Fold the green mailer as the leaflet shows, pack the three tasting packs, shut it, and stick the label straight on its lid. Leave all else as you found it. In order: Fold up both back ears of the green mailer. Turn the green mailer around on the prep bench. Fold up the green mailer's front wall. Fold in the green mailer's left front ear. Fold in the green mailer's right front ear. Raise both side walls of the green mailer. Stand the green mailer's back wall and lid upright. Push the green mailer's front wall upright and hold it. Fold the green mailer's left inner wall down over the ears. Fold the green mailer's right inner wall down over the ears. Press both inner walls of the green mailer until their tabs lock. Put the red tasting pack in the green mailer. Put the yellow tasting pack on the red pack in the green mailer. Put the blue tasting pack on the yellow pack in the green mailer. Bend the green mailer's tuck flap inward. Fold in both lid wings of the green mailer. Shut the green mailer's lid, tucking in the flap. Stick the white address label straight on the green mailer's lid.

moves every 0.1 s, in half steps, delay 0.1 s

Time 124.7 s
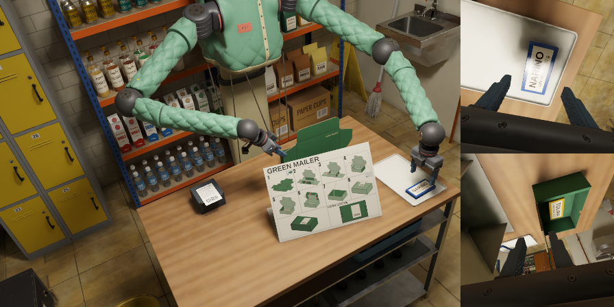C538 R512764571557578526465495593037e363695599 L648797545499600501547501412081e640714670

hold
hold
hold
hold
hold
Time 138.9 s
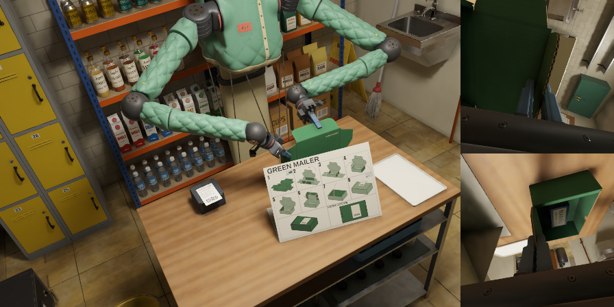C538 R519774577558578523465498594002e369700597 L555759596532537413513407465012e651726695

L501474506562500523527
L498450526550500520500
L500430544538500517500
L528442546528504524500
L561460533525510538500e568450593
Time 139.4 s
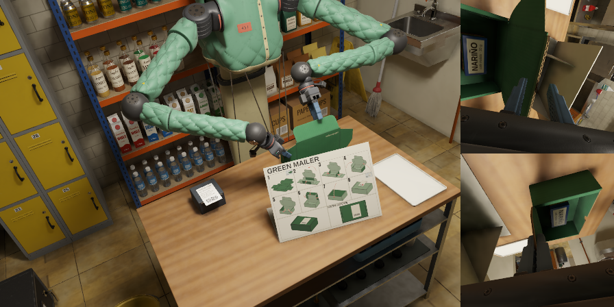C538 R519774576558578523465498594002e369700597 L554750600523574436525432431034e655714691

L586478525524512544500e574448620
L594484518522512546500e565452623
L591500512522512548500
L585518507524512548503
L572542498522512546500
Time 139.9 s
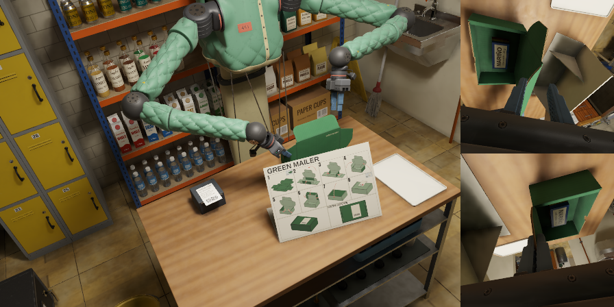C538 R519774577558578523465498594002e369701597 L576745606482588456538465414034e671702719

L559562491522512546500
L553576489522512548500
L543578488520512544489
L511578487515508531500
L475578486507504515485
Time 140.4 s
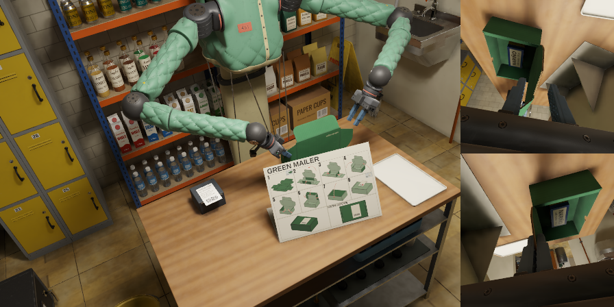C538 R520774577558578523465498594002e369701597 L591763603444579477536499407036e673706731

L463560489e477540462
L473534494e486520471
L486510497
L492502501500500500478
hold
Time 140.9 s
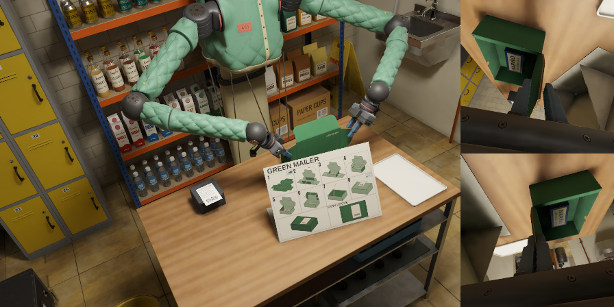C538 R520774577558578523465498594002e369700597 L585775600440577480535502406011e669713727

hold
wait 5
L498496502
hold
hold
R498496504500512500500 L496496504500488500500
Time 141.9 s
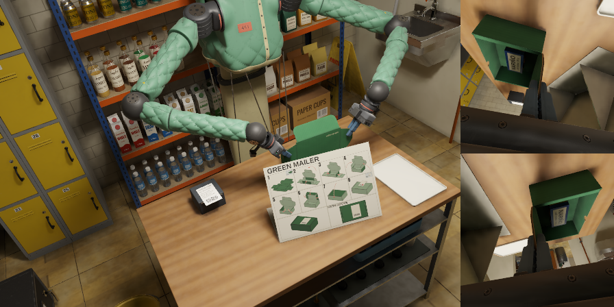C538 R520774577558578523465498594002e369701597 L585775600440577480535502406002e669713726

R497496508500526500500 L495496508500474498500
R495496514500540500500 L491498515500460498500
R496496520500550502500 L489498517500450498500
R498498522500556500500e488534519 L487498515502444498500
R502498520500560502500e492560525 L487498513502440498500
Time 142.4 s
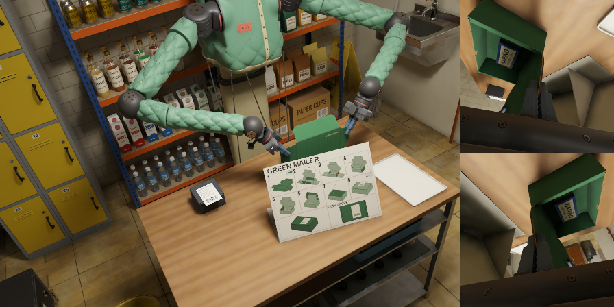C538 R519774579562578503496499600002e364700599 L583774603450578462562502422002e671712733

R504500518500560502500e506564520 L485500511502440498500
R505500518500562502500e519560512 L483500509502438498500
R507500517500562500500 L483500507502438498500
R509500517498562502500 L481500508502438498500
R511500515498560502500 L480502506502440498500
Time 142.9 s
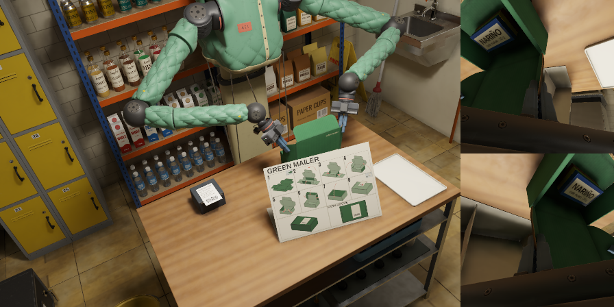C538 R520774584554579470550499586002e364715605 L579774605479579442594501467002e669719737

R511500515498562502500 L480502504500440498500
R513500515498558500500e570566498 L480502502500442498500
R513502515496556498500e572562500 L480502502498444496500
R511502517490552495500e569562506 L480502506490448497500
R506504522483546491500 L479506512482454496500
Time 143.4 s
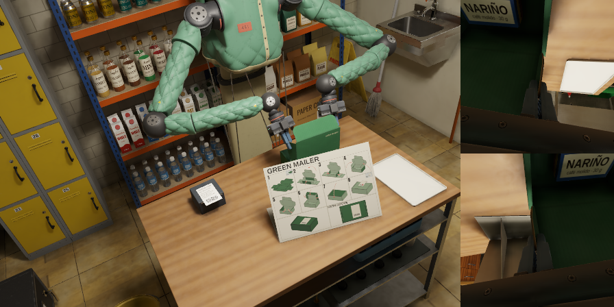C538 R523774587532578447586500551002e380732606 L575774606510578438599500517002e658738730

R501510530473538486500 L478512520471462492500
R497516534464528483500 L480516528463472489500
R491522537454514480500e503546536 L483522534454484484500e472546545
R487528537448504480500e489536537 L485528535448494480500e479536556
R487532533446500480500e487534537 L487534533448500480500e481532560
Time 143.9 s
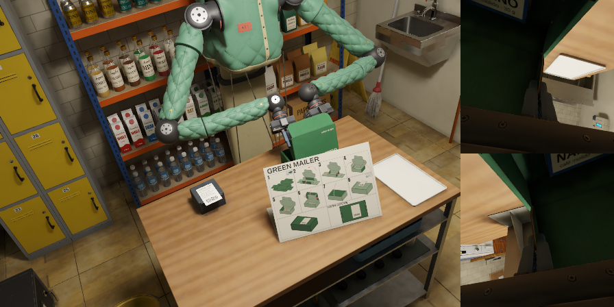C538 R523778595522553418597496523002e389748613 L570778612537552423589504546002e646753734

R488534529450500482500e493536537 L489536531450500480500e478532550
R490534525454500484500e499532530 L490536525456500482500e477530538
R492528519463500487500e504526524 L492532519463500485500e478524524
R495518512475500492500e507516513 L493522513477500490500e483516513
R497506506
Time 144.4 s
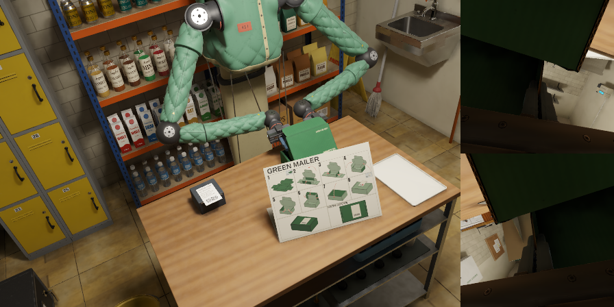C538 R521786601527513405596492526002e386756622 L568787618541513410590509542002e642760746

hold
L498500502500500500500
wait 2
L500500504502504496520
L501500508503508492522
L494498525503508490500
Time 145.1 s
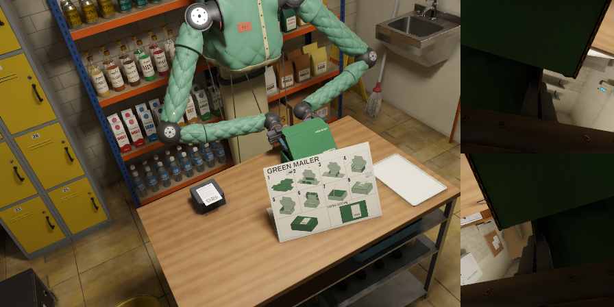C538 R521787602527511404596492526002e386757623 L568787619541511409590509542002e641761748

L488494543503508490500
L483492556503508492500e516484523
L485486559e516484525
L515474555500502498500e529468534
L548460544502502498506e548444542
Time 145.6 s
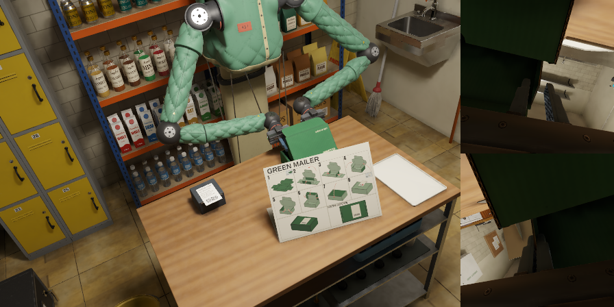C538 R521787602527512404596492526002e386757623 L565786630535511407594500535024e645757754

L554450524514512497500e567416530
L540444503526524494514e573400514
L523440484537534491500e574390494
L508440475543540488509e569386480
L498444474543540490500
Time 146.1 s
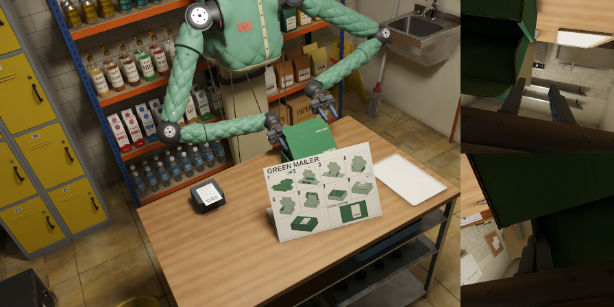C538 R521787602527512404596492526002e386756623 L576774634521525406598491520038e662735760

R496498500498502498500 L496452476541538490508e542416476
L484464479541538490500e529438467
R498496502 L474476478541538490500
L460488477541540490508
L450500476545542490500
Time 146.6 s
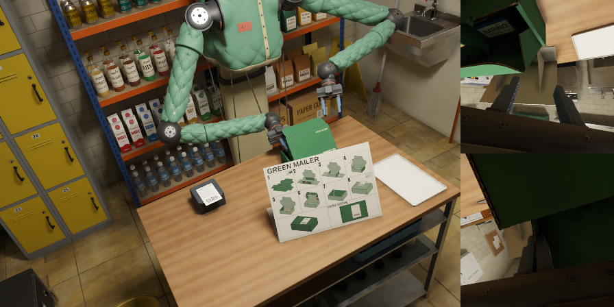C538 R521787602526511404596492526002e387757623 L574764627494559419596482480055e672714752

L444508477547542490508
L440510477547542490500
L440510479547542488508
L440510479547542488500
L440510479547542490509e462476357
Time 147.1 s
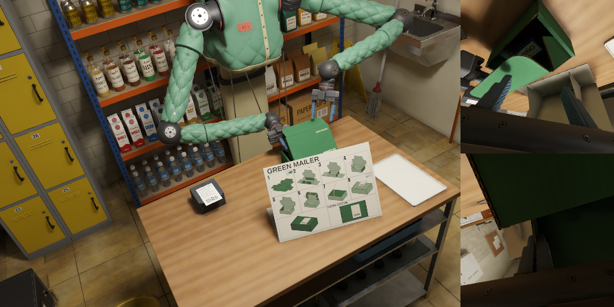C538 R521787602526512404596492526002e387757623 L560766621477586455579490440079e671706723

L442510479545542490500e450480358
L440510479547542488508e438486355
L440510479547542488500
L440510479547542488508
L442510479545540488500
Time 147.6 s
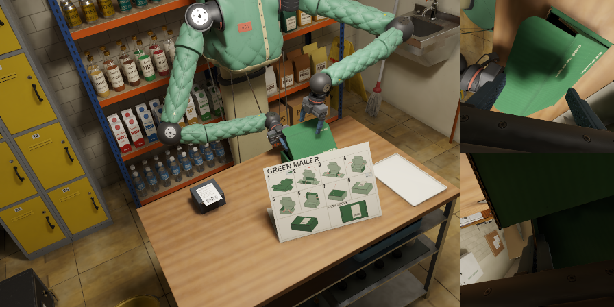C538 R521787602526511404596492526002e387757623 L547769616477597499554512416096e658701687

L452506484535532491500
L475502494518516495500
L496498502
hold
hold
